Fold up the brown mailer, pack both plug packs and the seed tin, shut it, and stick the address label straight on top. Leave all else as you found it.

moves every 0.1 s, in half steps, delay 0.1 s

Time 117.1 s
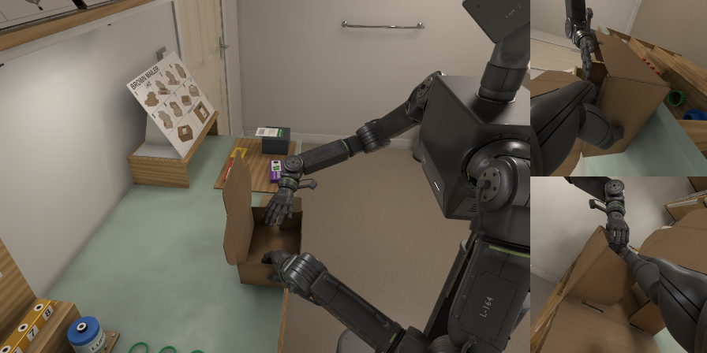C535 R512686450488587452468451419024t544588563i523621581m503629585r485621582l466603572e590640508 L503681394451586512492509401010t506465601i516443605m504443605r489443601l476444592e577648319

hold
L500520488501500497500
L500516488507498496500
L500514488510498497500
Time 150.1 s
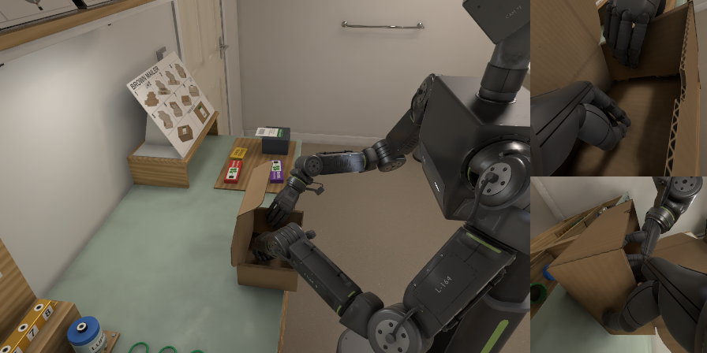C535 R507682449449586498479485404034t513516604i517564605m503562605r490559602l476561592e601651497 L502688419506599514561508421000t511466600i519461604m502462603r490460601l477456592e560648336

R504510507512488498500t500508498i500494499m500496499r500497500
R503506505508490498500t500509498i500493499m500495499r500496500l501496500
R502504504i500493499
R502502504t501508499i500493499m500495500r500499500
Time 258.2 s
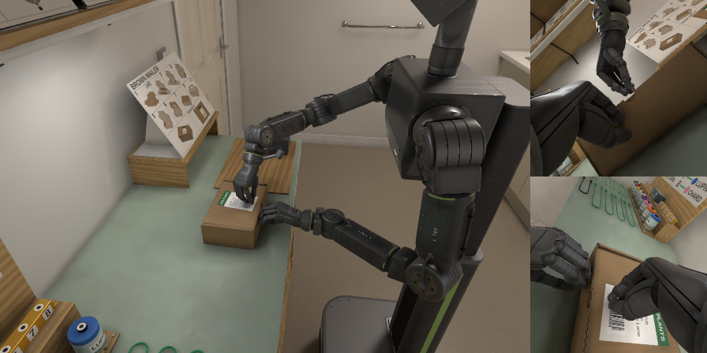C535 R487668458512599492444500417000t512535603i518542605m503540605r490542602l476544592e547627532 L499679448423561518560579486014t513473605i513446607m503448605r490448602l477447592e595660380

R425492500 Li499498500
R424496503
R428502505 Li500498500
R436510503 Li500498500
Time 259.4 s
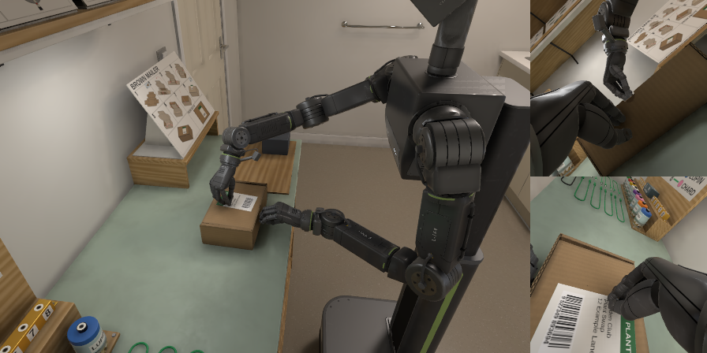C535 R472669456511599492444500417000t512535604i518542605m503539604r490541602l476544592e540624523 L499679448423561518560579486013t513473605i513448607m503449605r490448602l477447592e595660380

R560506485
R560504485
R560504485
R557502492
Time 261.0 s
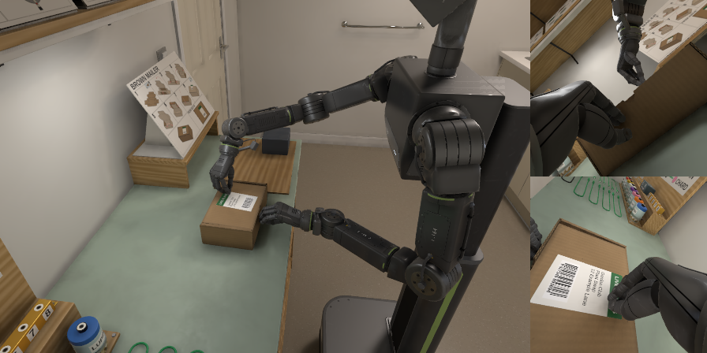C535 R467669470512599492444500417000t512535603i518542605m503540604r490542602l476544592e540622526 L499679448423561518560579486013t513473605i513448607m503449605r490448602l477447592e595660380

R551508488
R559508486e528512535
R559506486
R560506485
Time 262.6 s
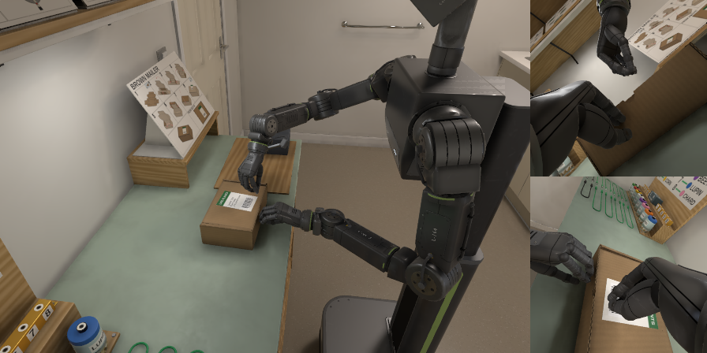C535 R491662464512599492444500417000t512535603i518542605m503541605r490542602l476544592e551624539 L499679448423561518560579486013t513473605i513448607m503449605r490448602l477447592e595660380

hold
R503470521t500499501i500501501m500503501r500504501l499503500 L513462477t500503500i500494500m500496500r500497500l500496500
R503442546499500503500t500484502i501516503m500517503r499515502l497515502 L521428454t500508500i499488500m500492500r500491500l500492500
R507434571498506508500t500469502i501531502m498533502r499530501l499529500 L517410427498504496500t500514500i499483500m500490500r500486500l500487500e526480431
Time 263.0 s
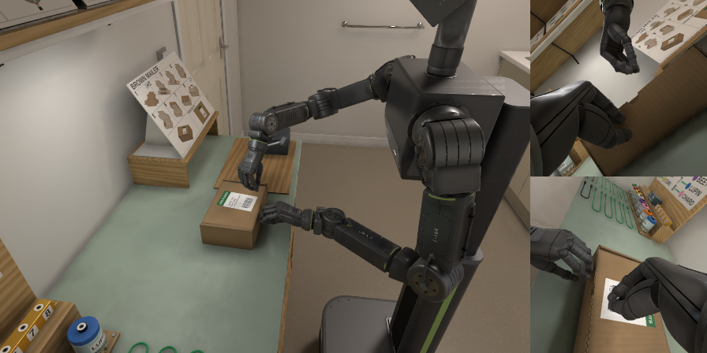C535 R491658468511599492444500417002t512532604i518546607m503545606r489547603l475548593e551622542 L500674445423562518560579486018t512476605i513446608m503446605r489445602l477443592e598659377

R510444586495512512500t501466500i499531499m501534499r500531500l501532497 L504412411496506493500t500517500i499480500m500487501r500483500l499484500e497472403
R510460597493518517500i499520498 L490422398497510490500t500518500i499480498m500485501r500486501l500483498e468458379
R510472602493522520500i499512497m501511498r501511498 L481428394496512489500t500516500i499483497m500482500r500485500l500486497e451442365
R512480605492524523500t500496499r501506498l501504498 L477434392495512487500i498488497m500486499e443422358
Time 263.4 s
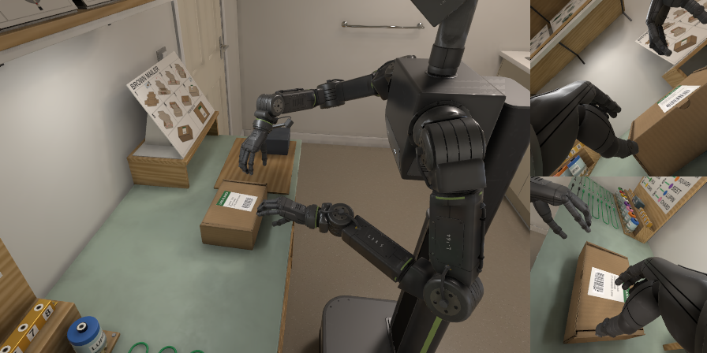C535 R492650484500599488436491423066t513499605i518577606m503579605r489578603l476579590e562618555 L500660428428566521564575481058t512497605i512425607m503428606r489426603l476423591e595652357

R513482607492524523500m500502500 L477434392495512487500i501493498r500493499l500496498e442400361
R513482607492524523500i500501500 L477434392495512487500i500492498m501496500e447378365
R513482600492522523500 L478438398495510487500i501495498r500499500e458368382
R510488568495514516500 L487456430i498496498l501501501e473402421
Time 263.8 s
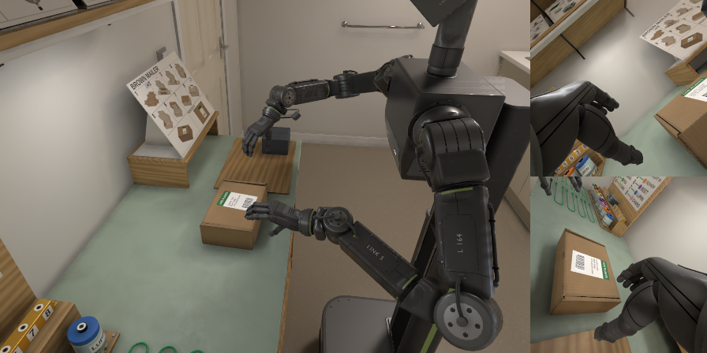C535 R493647503484597483428477434070t513498604i518581605m503581605r490581602l477579590e578612565 L496648409436573524568569474071t512502605i513418606m503419605r489419602l476419589e586632332

R505494534 L494478464e487450464
Le495486491
L499498498500500500500i501496499l500499500
Li499496499
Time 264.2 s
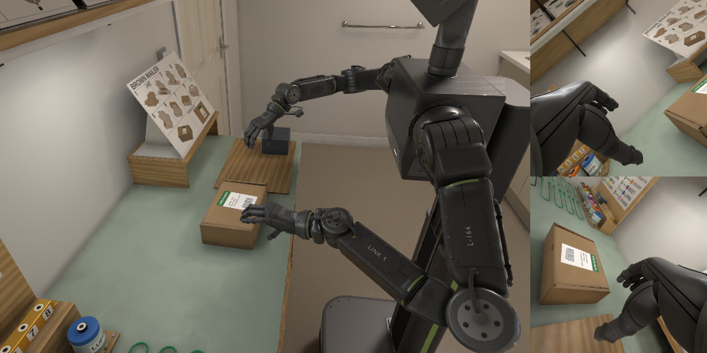C535 R493646507481597483427474437070t513498604i518580605m503581605r490581602l477579590e582610567 L495646405437574524569567473070t512502605i512419606m503419605r489419602l477420590e584625328

Li501496499
hold
hold
L502500499i498499499
hold
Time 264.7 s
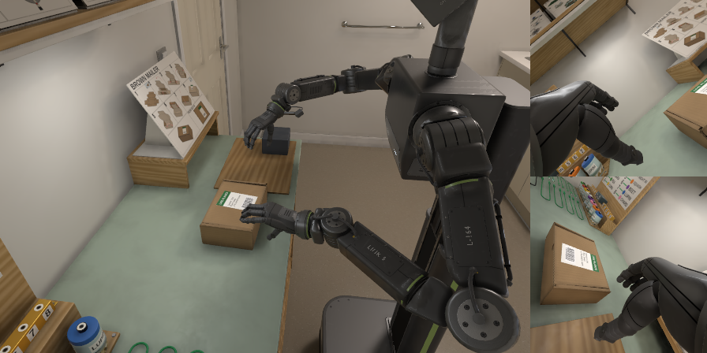C535 R493646507481597483427474437070t513498604i518580605m503581605r490581602l477579590e582610567 L495646405438574525569567473071t512502605i514417606m503419605r489419602l477420590e584625328

hold
Li500497499
Li499497499
R503498501 Li500497499
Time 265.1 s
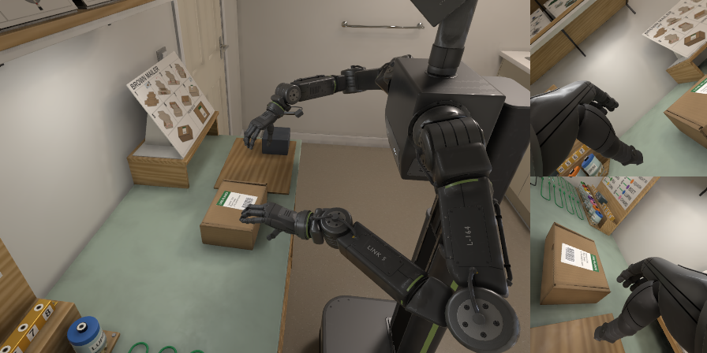C535 R493646507481597483427474437070t513498604i518580605m503581605r490581602l477579590e582610567 L495646405438574524569567473070t512502605i513419606m503420606r489419602l477420590e584625328

Li499497499
Li500497499
Li499497499
Li500497499
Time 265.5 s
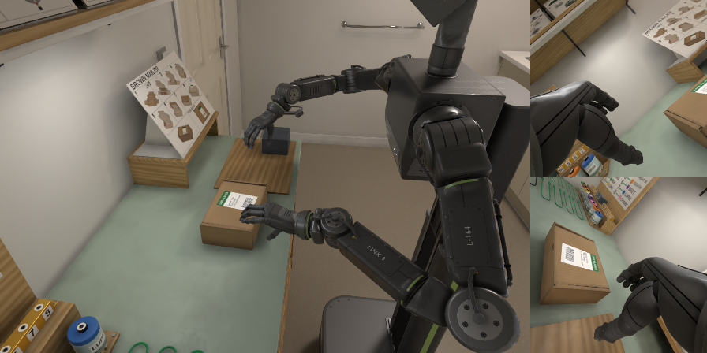C535 R493646507481597483427474436070t513498604i518580605m503581605r490581602l477579590e582610567 L495646405438574524569567473071t512502605i513419606m503419606r489419602l477420590e584625328

Li499497499
Li500497499
hold
Li498498499
hold
Li500497499
Li499497499
Li501497499
Li499497499
Li500497499
Li498497499
hold
hold
hold
Li501499500
hold
Li499500500
done
